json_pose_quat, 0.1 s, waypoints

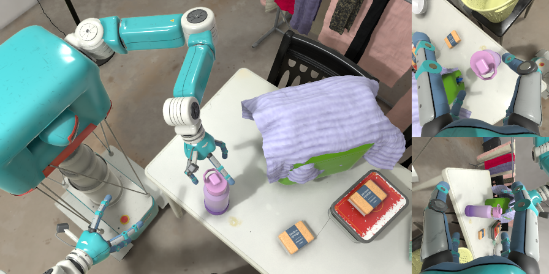R 433 -73 1019, -12 88 -46, 84 34 42, 126, tips 0 -73 123, 72 0 123, 0 72 123, -72 0 123. L 539 188 1024, 43 -8 -90, -17 -98 0, 93, tips 0 55 123, 95 0 110, 0 -51 123, -94 0 111. Camera 759 -72 1923, -29 33 -90, 79 61 -3
{"right": {"position": [0.433, -0.073, 1.019], "rotation": [0.294, -0.384, -0.765, -0.426], "gripper": 0.126, "thumb": [0.000, -0.073, 0.123], "index": [0.072, 0.000, 0.123], "middle": [0.000, 0.072, 0.123], "ring": [-0.072, 0.000, 0.123]}, "left": {"position": [0.539, 0.188, 1.024], "rotation": [0.020, 0.971, -0.085, 0.223], "gripper": 0.093, "thumb": [0.000, 0.055, 0.123], "index": [0.095, 0.000, 0.110], "middle": [0.000, -0.051, 0.123], "ring": [-0.094, 0.000, 0.111]}}

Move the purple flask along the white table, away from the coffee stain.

{"left": {"position": [0.552, 0.179, 0.979], "rotation": [0.022, 0.971, -0.086, 0.223], "gripper": 0.081, "thumb": [0.000, 0.049, 0.123], "index": [0.096, 0.000, 0.109], "middle": [0.000, -0.045, 0.123], "ring": [-0.096, 0.000, 0.108]}}
